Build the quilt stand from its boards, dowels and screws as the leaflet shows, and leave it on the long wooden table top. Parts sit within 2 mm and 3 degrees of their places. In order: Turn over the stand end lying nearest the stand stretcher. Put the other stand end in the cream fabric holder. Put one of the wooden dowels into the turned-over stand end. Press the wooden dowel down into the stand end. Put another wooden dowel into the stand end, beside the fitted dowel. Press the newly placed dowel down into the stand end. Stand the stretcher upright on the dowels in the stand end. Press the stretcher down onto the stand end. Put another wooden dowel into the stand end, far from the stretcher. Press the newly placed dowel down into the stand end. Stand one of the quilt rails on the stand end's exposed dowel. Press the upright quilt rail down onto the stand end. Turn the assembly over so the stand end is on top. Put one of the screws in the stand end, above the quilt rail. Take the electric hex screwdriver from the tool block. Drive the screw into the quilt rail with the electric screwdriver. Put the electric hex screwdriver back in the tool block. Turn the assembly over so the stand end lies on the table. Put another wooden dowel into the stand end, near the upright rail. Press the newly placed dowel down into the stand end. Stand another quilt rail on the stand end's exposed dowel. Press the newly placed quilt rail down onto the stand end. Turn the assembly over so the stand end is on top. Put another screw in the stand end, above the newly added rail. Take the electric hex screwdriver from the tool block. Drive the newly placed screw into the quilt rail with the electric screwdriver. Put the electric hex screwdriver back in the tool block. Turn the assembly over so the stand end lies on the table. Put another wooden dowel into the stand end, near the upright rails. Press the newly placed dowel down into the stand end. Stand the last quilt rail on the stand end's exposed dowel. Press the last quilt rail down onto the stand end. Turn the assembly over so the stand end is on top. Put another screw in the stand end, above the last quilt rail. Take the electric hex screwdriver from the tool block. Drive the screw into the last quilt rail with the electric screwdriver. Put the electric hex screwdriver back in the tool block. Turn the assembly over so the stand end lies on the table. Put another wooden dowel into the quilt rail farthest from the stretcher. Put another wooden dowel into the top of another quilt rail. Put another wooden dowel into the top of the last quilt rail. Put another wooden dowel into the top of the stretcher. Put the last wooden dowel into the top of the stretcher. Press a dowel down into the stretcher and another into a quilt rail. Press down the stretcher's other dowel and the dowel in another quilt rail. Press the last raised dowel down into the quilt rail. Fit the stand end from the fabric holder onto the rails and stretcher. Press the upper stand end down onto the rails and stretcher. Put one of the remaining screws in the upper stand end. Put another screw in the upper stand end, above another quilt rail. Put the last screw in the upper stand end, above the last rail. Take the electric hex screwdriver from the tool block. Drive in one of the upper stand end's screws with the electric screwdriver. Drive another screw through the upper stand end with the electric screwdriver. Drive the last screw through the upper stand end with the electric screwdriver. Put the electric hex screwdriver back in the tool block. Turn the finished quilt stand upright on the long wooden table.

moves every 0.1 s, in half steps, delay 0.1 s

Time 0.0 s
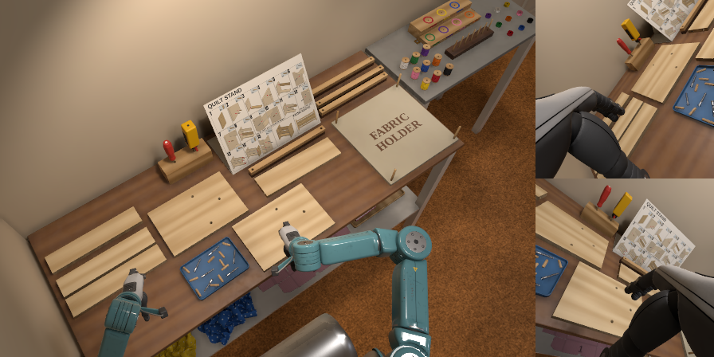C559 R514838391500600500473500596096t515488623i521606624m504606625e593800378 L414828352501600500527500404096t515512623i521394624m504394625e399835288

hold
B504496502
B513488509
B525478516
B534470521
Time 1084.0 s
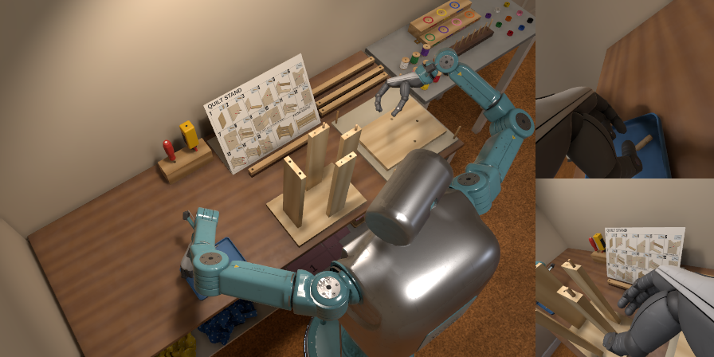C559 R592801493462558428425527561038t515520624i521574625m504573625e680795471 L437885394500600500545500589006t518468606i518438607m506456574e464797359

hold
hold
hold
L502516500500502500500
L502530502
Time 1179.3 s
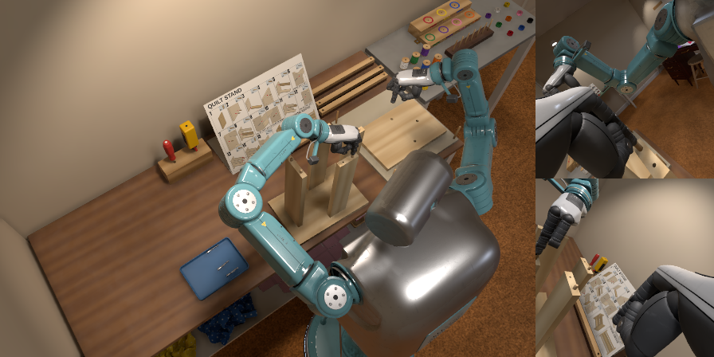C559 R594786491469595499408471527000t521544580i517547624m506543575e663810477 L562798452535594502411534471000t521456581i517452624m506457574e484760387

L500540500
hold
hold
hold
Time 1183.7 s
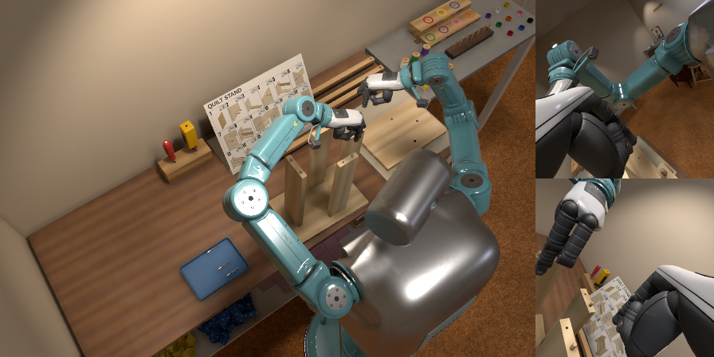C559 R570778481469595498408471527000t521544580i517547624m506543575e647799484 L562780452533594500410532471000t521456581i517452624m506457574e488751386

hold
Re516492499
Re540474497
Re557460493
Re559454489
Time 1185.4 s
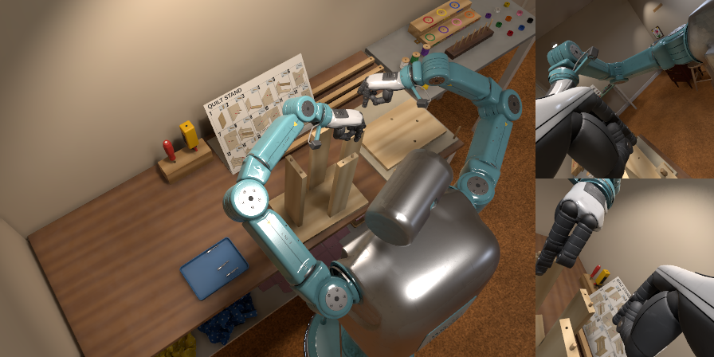C559 R571778481469595498408471527000t521544580i517547624m506543575e668781479 L562780452534594501410532471000t521456581i517452624m506457574e488751386

B497478503
B496471504
B495464505
B495457506
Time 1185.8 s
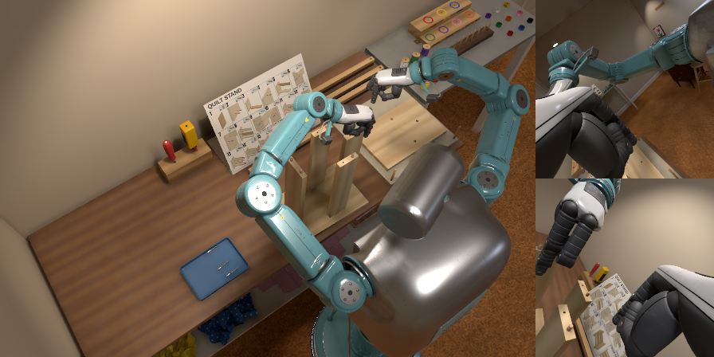C559 R580778486469595498408471526000t521544580i517547624m506543575e678781485 L572780457534594501410532470000t521456581i517452624m506457574e499752391

B494451507
B493446508
B492442508
B492438508
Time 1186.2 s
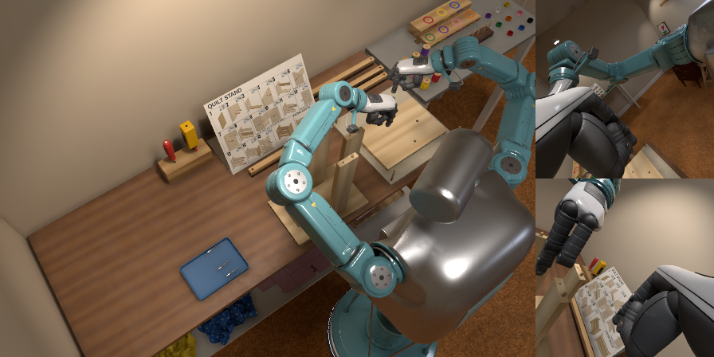C559 R598778497469595497407471524000t521544580i517547624m506543575e695781498 L590780468534594502411532468000t521456581i517452624m506457574e519752400

B492435509
B491432510
B491431510
B491430510
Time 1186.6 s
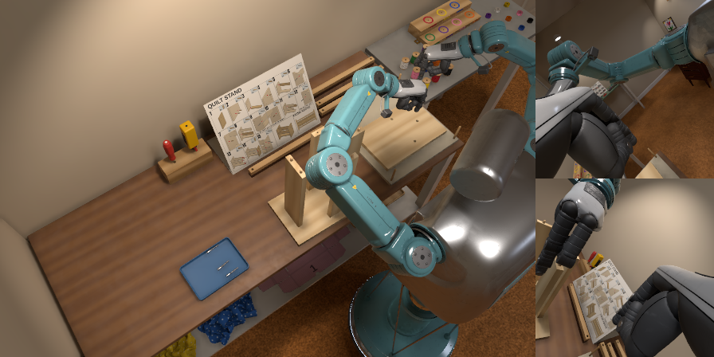C559 R621779512469595496407471521000t521544580i517547624m506543575e718781515 L614781482533594503412532465000t521456581i517452624m506457574e544752412

B491430510
B491431510
B492432509
B492435509
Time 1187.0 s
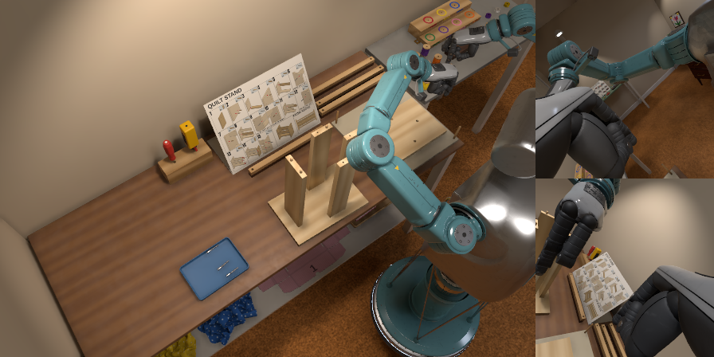C559 R643778527469595496406471519000t521544580i517547624m506543575e740781534 L637780497533594504413532463000t521456581i517452624m506457574e570751425

B492439509
B492443508
B493448507
B494453506
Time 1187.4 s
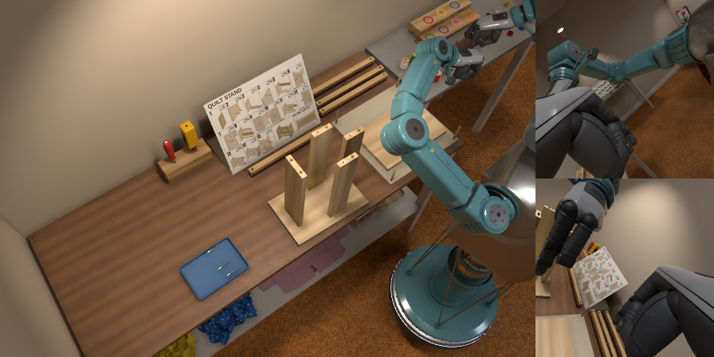C559 R664778542470595495406471516000t521544580i517547624m506543575e758781549 L659780512533594505414532460000t521456581i517452624m506457574e591751436

B495459506
B496466505
B496473504
B497480503
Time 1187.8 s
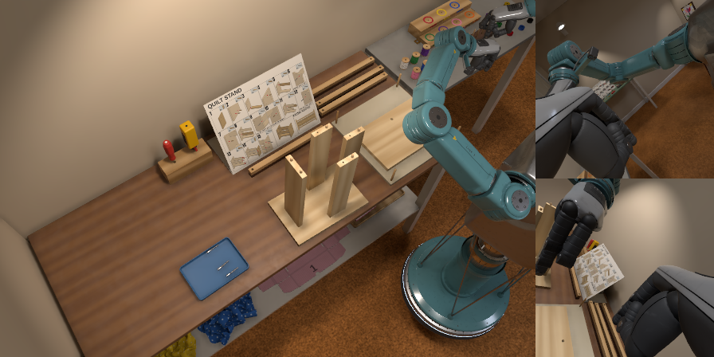C559 R674779549470595494406471515000t521544580i517547624m506543575e769781559 L669781519533594505415532459000t521456581i517452624m506457574e604751444

B498488502
hold
hold
hold
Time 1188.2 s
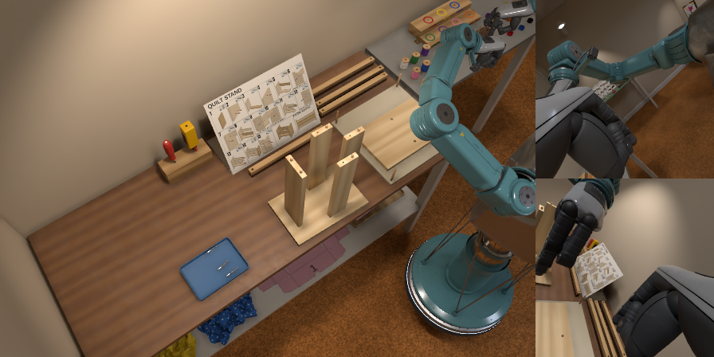C559 R675778550470595494405471515000t521544580i517547624m506543575e772781561 L670781520533594505415532459000t521456581i517452624m506457574e606751445

hold
hold
hold
hold
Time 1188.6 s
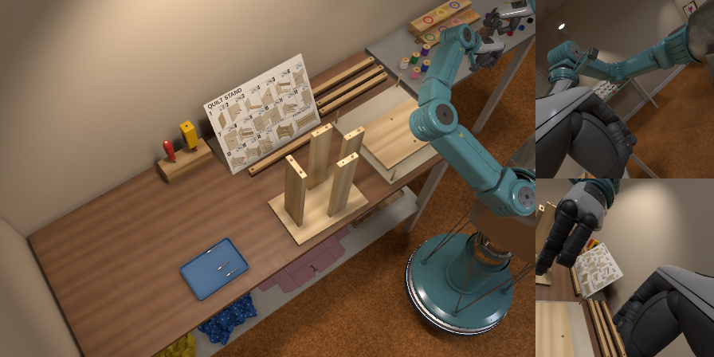C559 R675779550470595494405471515000t521544580i517547624m506543575e772781561 L670781520533594505415532459000t521456581i517452624m506457574e606751445

Li500502500
Lt500500507i499493502m500500504
Lt498508529i499480504m499496521
Lt496532542i501458503m498475542
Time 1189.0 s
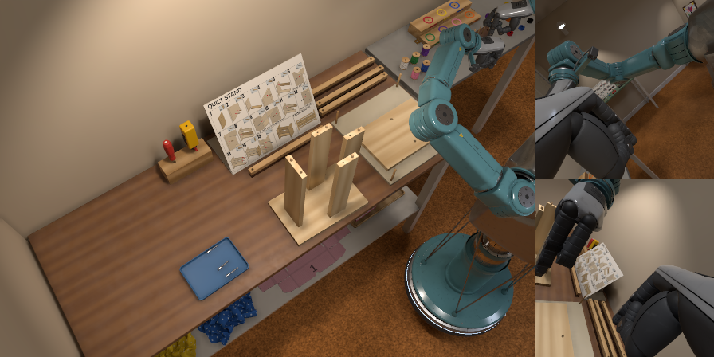C559 R675778550470595494405471515000t521544580i517547624m506543575e772781561 L670781520533594505415532459000t520458599i516439627m505456588e606751445

Lt495551534i501457500m499452544
Lt497545515i503469498m499444528
Lt498528500
Lt499512497i503489497m500481500
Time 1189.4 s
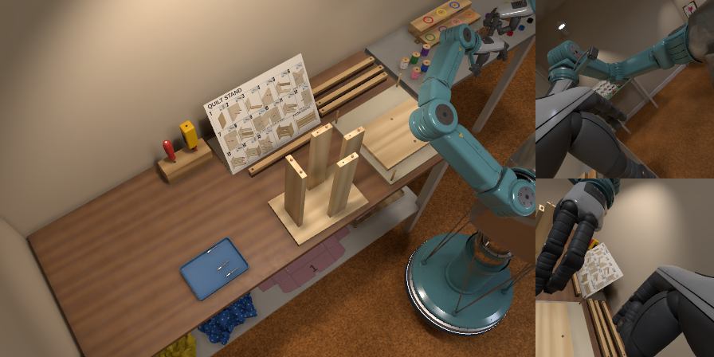C559 R675778550470595494405471515000t521544580i517547624m506543575e772781561 L670781520533594505415532459090t516506624i519401626m504401626e606751445

Lm500493500
hold
Rt500501501i500504501 Lm500498500
Rt499499515i499516504m500501509
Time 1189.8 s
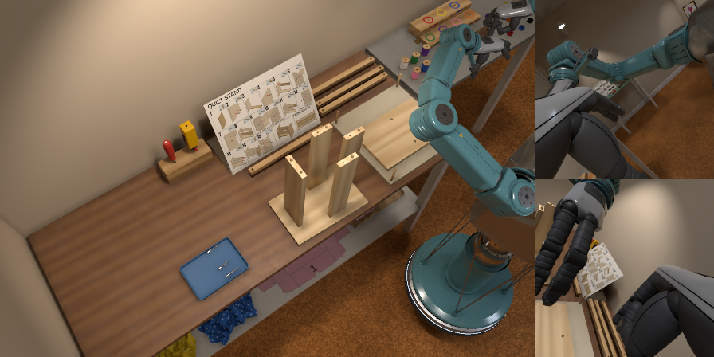C559 R675778550470595494405471515000t521544580i517547624m506543575e772781561 L670781520533594505415532459096t515512623i521395624m504394626e606751445

Rt497484537i499534505m499510530
Rt495456541i501548501m498538546
Rt496450527i504543496m498553539
Rt498462508i504526495m499547519
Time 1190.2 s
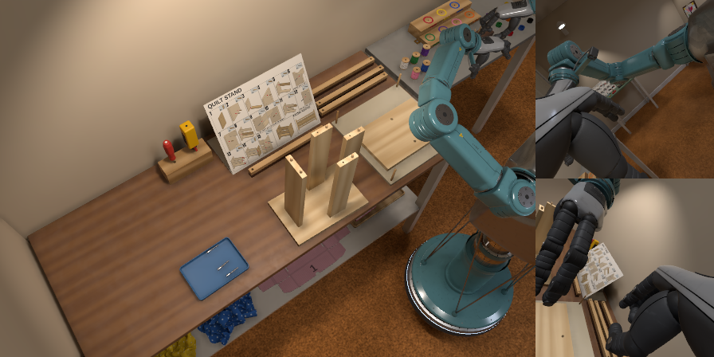C559 R675778550470595494405471515060t516508625i518591628m504575622e772781561 L670781520533594505415532459096t515512623i521395624m504393625e606751445

Rt499480499i503514497
Rm500514500
Rt500496499i501505498m500508500
hold
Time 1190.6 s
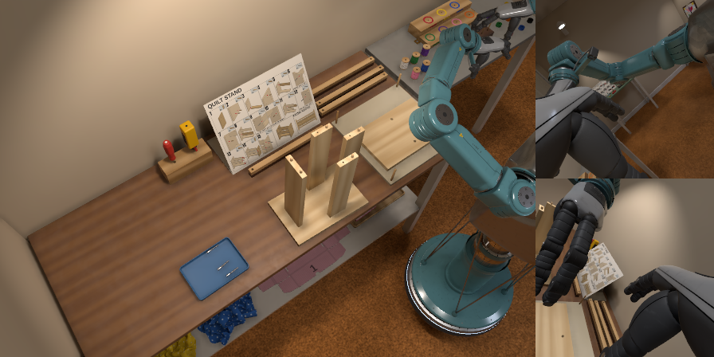C559 R675778550470595494405471515096t515489623i521605624m504605626e772781561 L670781520533594505415532459096t515512623i521395624m504393625e606751445

hold
hold
hold
R496508500492506497500 L492508503508506505500
R494516501484510495500 L484518505513512511500
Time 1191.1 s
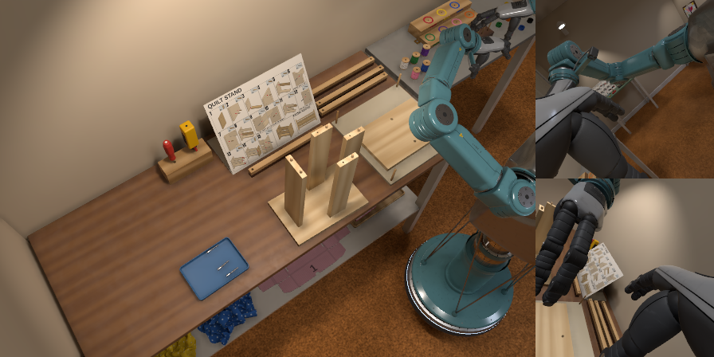C559 R675780550471595492406472518096t515488623i521606624m504606626e771781561 L669782520531595507413532462096t515512623i521394624m504393625e606752445

R490520503483512492500 L479522506517514513500
R488520503483512492500 L479522506517514513500
R488518501483514492500 L480520504515514511500
R488518501480514494500 L480520504515514511500
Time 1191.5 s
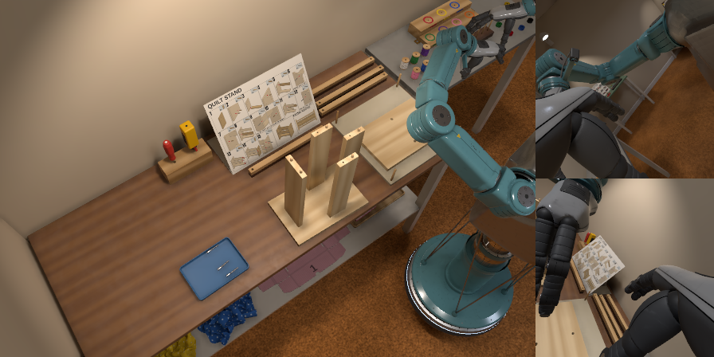C559 R673783550474595483406480528096t515488623i521606624m504606626e769781562 L665786522525596515408528474096t515512623i521394624m504393625e605754446

R486520503480514494500 L477522506517514513500
R486522503481516492500 L477522506517516515500
R486522503481516490500 L475524506517516515500
R484522501481516490500 L475522508519516514500
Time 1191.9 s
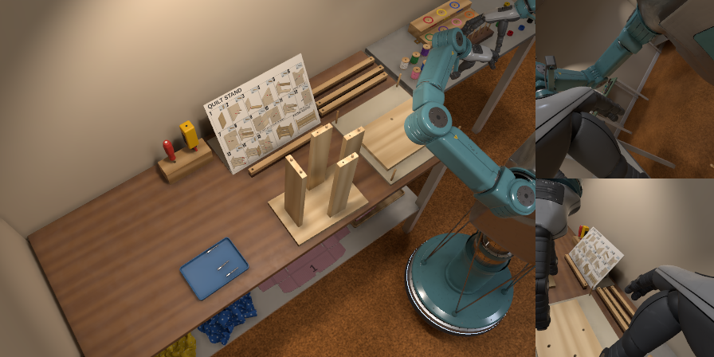C559 R670787550477593472409490541096t515488623i521606624m504606626e766782563 L660790523517595524403521487096t515512623i521394624m504393625e604756446

R484522501481516492500 L475522508519518514500
R486524501481518492500 L475522506517518515500
R486524503483518490500 L475524506517518515500
R486524503483518490500 L475522506517518515500
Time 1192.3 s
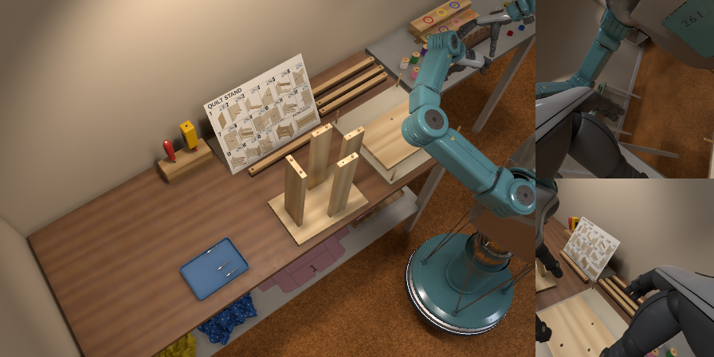C559 R666793550479590461416503554096t516488623i521606624m504606626e762783563 L654796526510592537401510504096t515512623i521394624m504393625e602759446

R486524501483518490500 L475522506517518515500
R486524501483518490500 L475522506515518515500
R486524501483518490500 L475524506515520515500
R486524501483518490500 L475524508517520515500
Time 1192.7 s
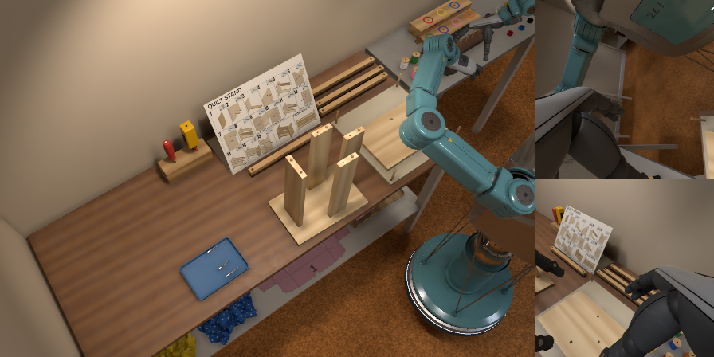C559 R664797550479586453423515562096t516488623i521606624m504606626e759784564 L649800527506589545401499516096t515512623i521394624m504393625e601762446

R486524501485518491500 L475522506515520515500
R486526501485518491500 L475520506515520515500
R486526501485520491500 L475522506515520515500
R486526501485520491500 L475524506515520515500
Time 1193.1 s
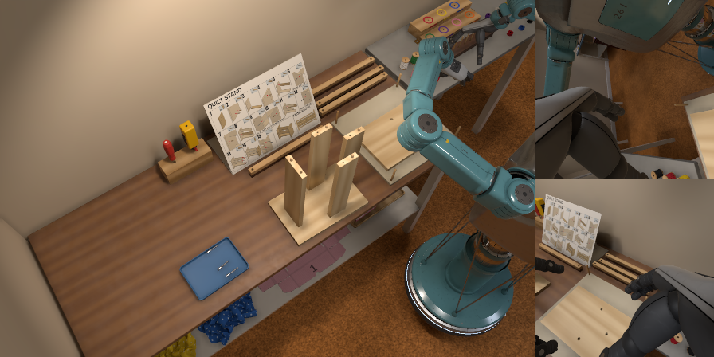C559 R661802550478582446434528569096t516488623i521606624m504606626e755785564 L644804529504584554406486530096t515512623i521394624m504393625e600764446

R488526501487520491500 L474522504513520515500
R488528501487520489500 L476520504513520515500
R488528501487520489500 L476520504513520515500
R488528501487520489500 L476522504513520515500
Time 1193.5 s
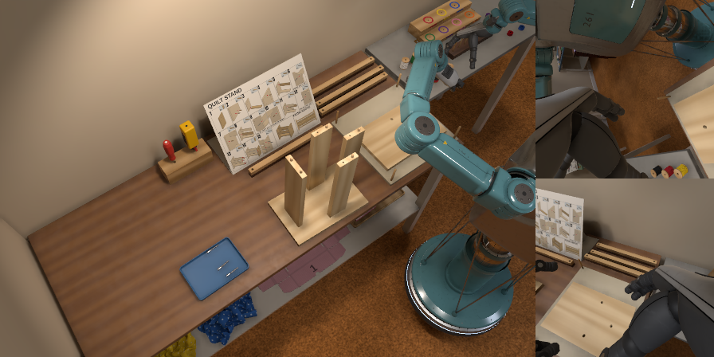C559 R658808550476578442447540575096t516488623i521606624m504606626e752786565 L639809530504579562413472541096t515512623i521394624m504393625e599767445

R488528501487522489500 L476522504513520515500
R488530501487522489500 L478522504511522515500
R490530501489522489500e486500501 L478522504511522515500
R490530501489522489500 L478522502511522515500
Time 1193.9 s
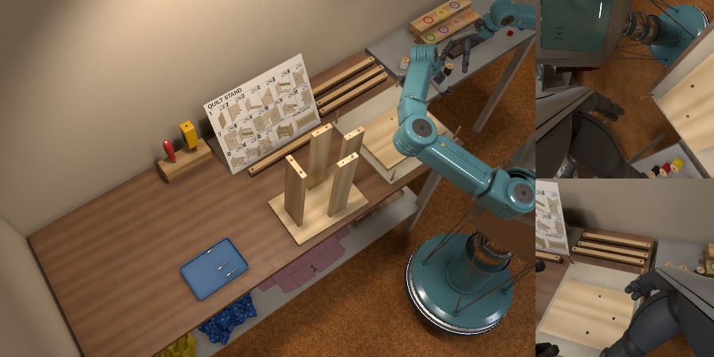C559 R656814550473574439463551578096t516488623i521606624m504606626e748787565 L634813531506574567424459551096t515512623i521394624m504393625e598769445

R490528501489522489500 L478520500511522515500
R490528499491522489500 L478520502509522515500
R490530499491524489500 L478520502509522515500
R490532501491524489500 L478522502509522515500
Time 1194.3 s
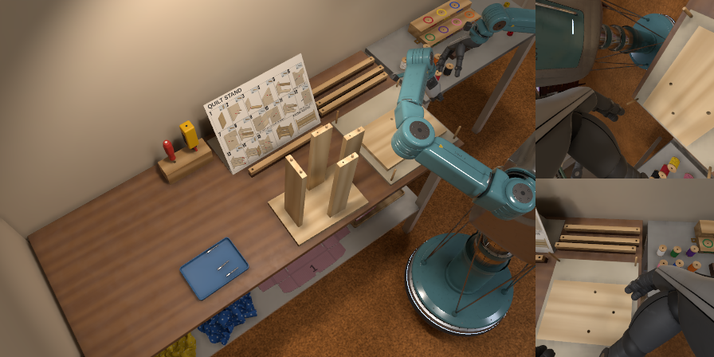C559 R653820550468572438480559578096t516488623i521606624m504606626e745788565 L630817532510569571438448559096t515512623i521394624m504393625e598772445

R492532501491524489500 L478522500509522515500
R494532499493522487500 L478522498507522515500
R494530499493522487500 L478520498507522515500
R492530499493522489500 L478520498507522515500
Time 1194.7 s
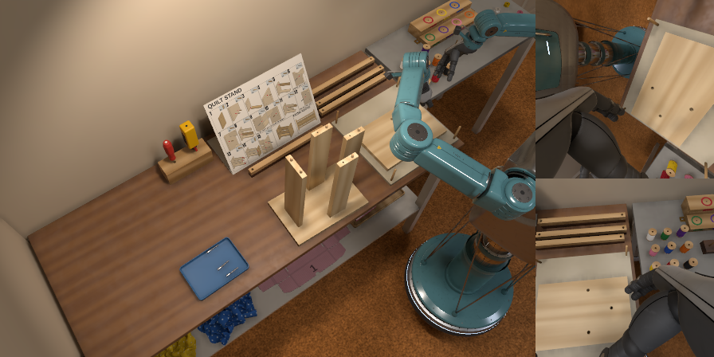C559 R652826550464571439498565576096t516488623i521606624m504606626e741790564 L625822532514566573454439564096t515512623i521394624m504393625e597774444

R494532501495524490500 L478522498507524515500
R496532502495524488500 L480524496505524514500
R496530500495524488500 L478524496505524514500
R496530500495524490500 L478522496505524514500
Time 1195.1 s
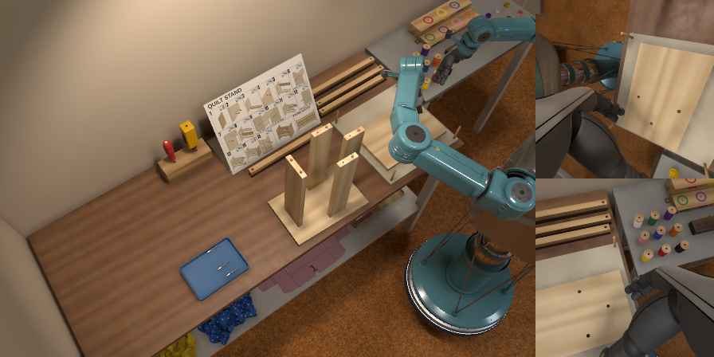C559 R650833550460572443517567572096t516488623i521606624m504606626e738792564 L621826531520565573473432568096t515512623i521394624m504393625e596776444

R496532500497524490500 L478522496505526514500
R498532500497522490500 L478524494503526514500e498504496
R498530500499522488500 L478524494503526512500e498502496
R498530500499524488500 L479524492503524512500
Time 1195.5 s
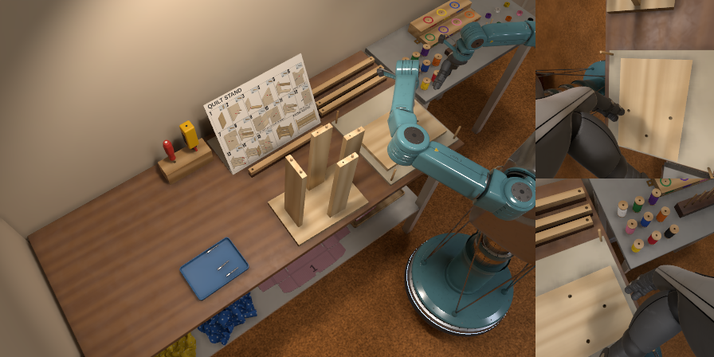C559 R650839551456574448534567566096t516488623i521606624m504606626e734793563 L617831530528565571493428569096t515512623i521394624m504393625e596777443

R498532500499524488500 L481524492501524514500
R500530500499524490500 L481524492501526514500
R502530500501524490500 L481524490501526514500
R502530500501524490500 L479524488501526512500
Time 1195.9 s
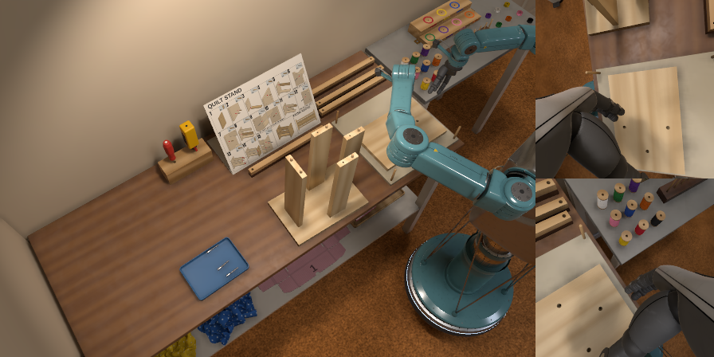C559 R649846551454577456550564559096t516488623i521606624m504606626e731795562 L613836528534567566513428568096t515512623i521394624m504393625e595778443

R500532500501522490500 L481524488499526512500
R500536500501518492500 L481524488497526512500
R502536500503518492500 L481524488497526512500
R502536500503516492500 L481524488499526512500
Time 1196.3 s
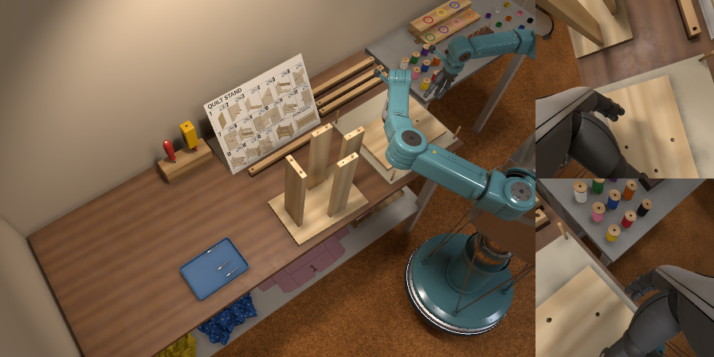C559 R650853551453580464562559551096t516488623i521606624m504606626e728798561 L609842525540571558532430564096t515512623i521394624m504393625e595780442

R500534498501510494500 L479522486497526512500
R500534500500506498500 L481524484495526512500
R500532500 L481524484495526512500
R502532500 L481524484495526510500
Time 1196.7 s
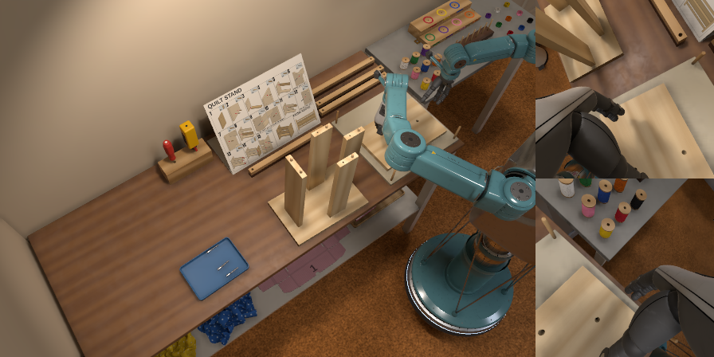C559 R650861551453582467567558547096t516488623i521606624m504606626e727801560 L605847522544576548549435558096t515512623i521394624m504393625e594782442

R500526500 L481526484495524510500
R500518500 L485530485495520508500
R500514500 L487532485495520508500
R500512500 L487534487495518508500
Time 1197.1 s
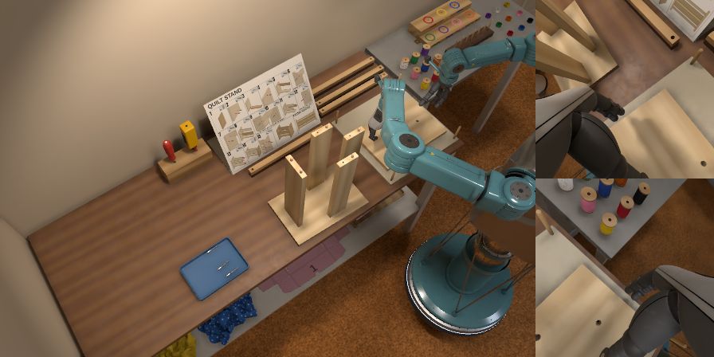C559 R650865551453582467566558548096t516488623i521606624m504606626e727803559 L602853518546580538562440551096t515512623i521394624m504393625e594784442

L489546491497514506500
R500502500 L494558496498508502500
L498552498
L500536498
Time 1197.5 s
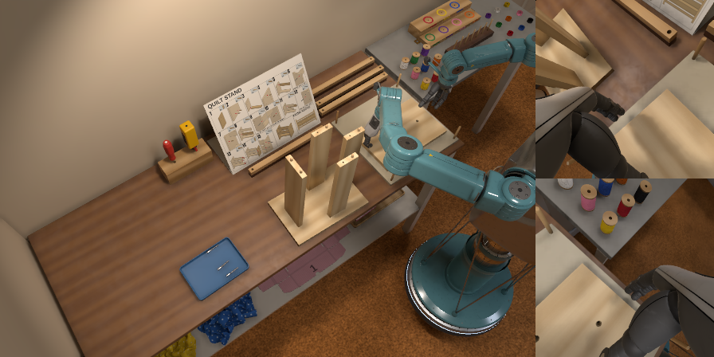C559 R650866551453582466566558548096t516488623i521606624m504606626e727804559 L600864516547582533566442548096t515512623i521394624m504393625e595789442

L500516500
L500504500
L500500500
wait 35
R496518500500500498500 L506518504
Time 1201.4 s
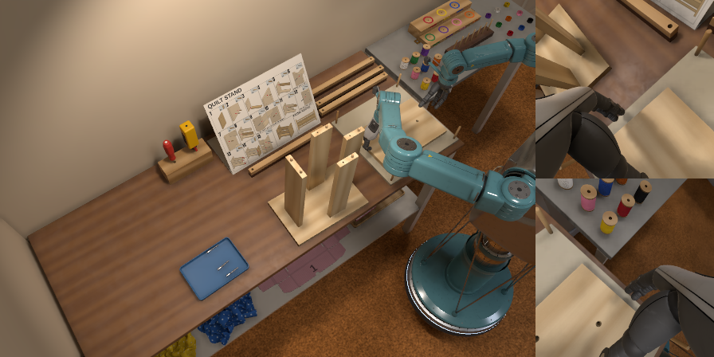C559 R650866551453582467566558548096t516488623i521606624m504606626e727804559 L600866516547582533567442548096t515512623i521394624m504393625e595790443

R492538497 L509538507
R494550497 L508550505
R498548500 L502550502502500502500
R500538500 L502538500
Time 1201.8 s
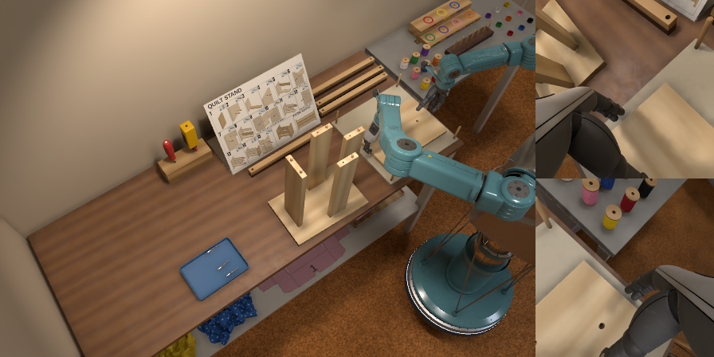C559 R649874551454582466567557547096t516488623i521606624m504606626e725808558 L601873517547582533566443548096t515512623i521394624m504393625e596795445

R498526498 L502524502
R494512497 L504512504500500500500
R492504495 L508504505
R494500496 L506500504
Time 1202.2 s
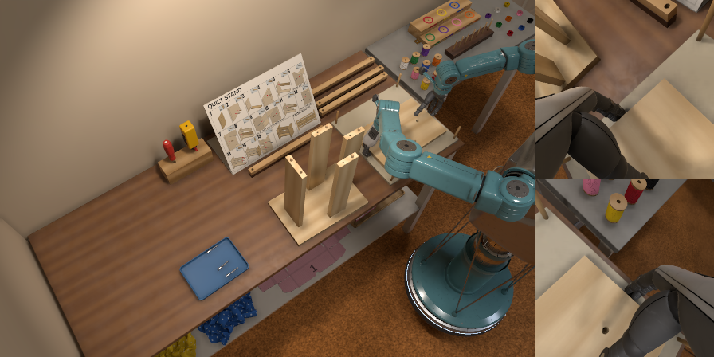C559 R648878551454582467567557548096t516488623i521606624m504606626e723810557 L602878518546582534567443547096t515512623i521394624m504393625e597797446

hold
Ri500499501 Lm500501500
L502500500
hold
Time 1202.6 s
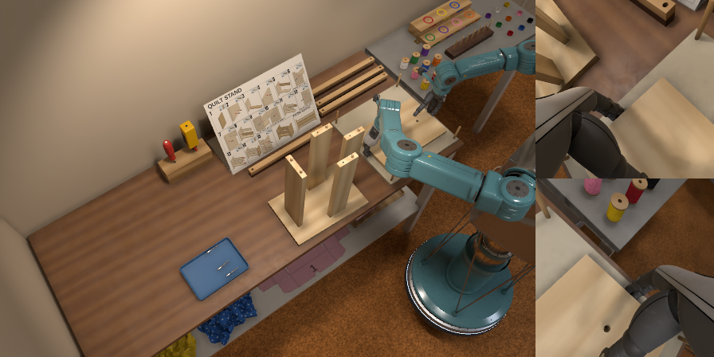C559 R648878550454582467567557548096t515488623i521606624m504607625e723810556 L602878518546582533567443547096t515512623i521394624m504393625e597797446

Li501501500m500502500
Rm500499500
R496500498 L504500502
R491500493 L509500507
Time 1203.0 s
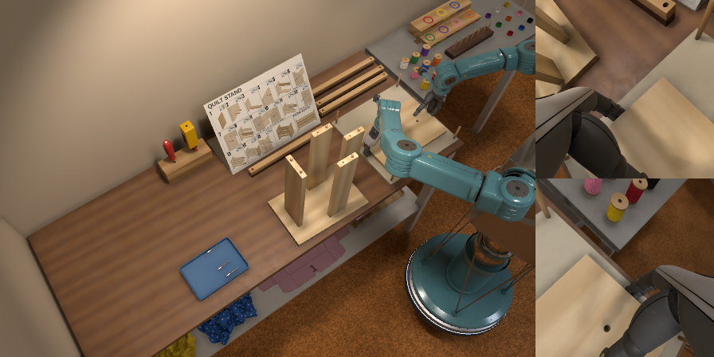C559 R647878550454582467567557548096t515488623i521606624m504607625e723810556 L602878518546582533567443547096t515512623i521395624m504393625e597797446

R487500491i500498501m500498500 L513500509m500502501
R487500491 L515500511
R487500491i500495502m500495501 L515500511
R485500489i500494502m500493502 L517500511i500503501
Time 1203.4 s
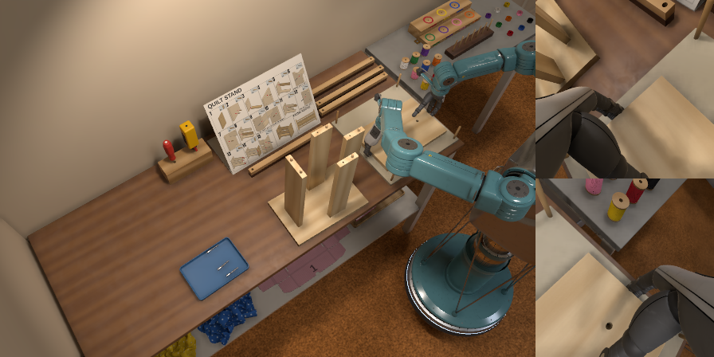C559 R646878550455583468568555548096t515488623i521610623m504611624e721809556 L603878519545583533568444548096t515512623i521392623m504390625e598797447

R485500489i499493503 L517502511m501506501
R485502489i499491503m500491502 L517502513i500505502m501508502
R485502489i500489504m500489503 L519502514i500507502m501510502
R483502487i500488504m501487503 L519502514i500508503
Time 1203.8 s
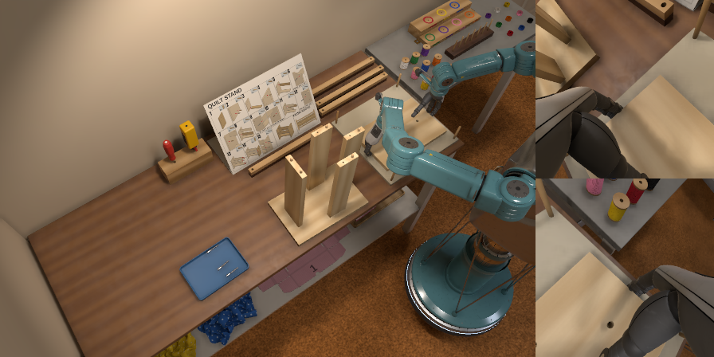C559 R646878549456584468569554548096t515488623i521610622m504612624e720809555 L604878519544584532568445549096t515512623i521390622m504388624e599797448

R481500484i500488504m501487503 L519502514i500509503m500512502
Ri500487505m501486503 L521502514i500511504m500514503
R481500484i500486505m500485503 Li500512504m500515503
Ri500485505m500484503 Li500513504m501516503
